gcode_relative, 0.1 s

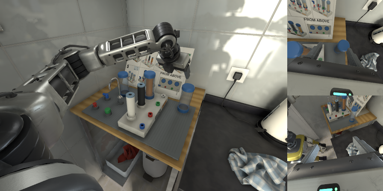R 387 -192 1177, 5 80 -59, 100 0 7, 110. L 577 264 1080, 64 -1 -77, 0 -100 1, 78. Base. Head 41 35. Camera 107 57 1308, 62 53 -58, 65 -76 0

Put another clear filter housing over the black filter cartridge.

T2 G91 G1 X1.8 Y-11.2 Z-4.7 A0.1 B-3.3 C-0.8 S78.5
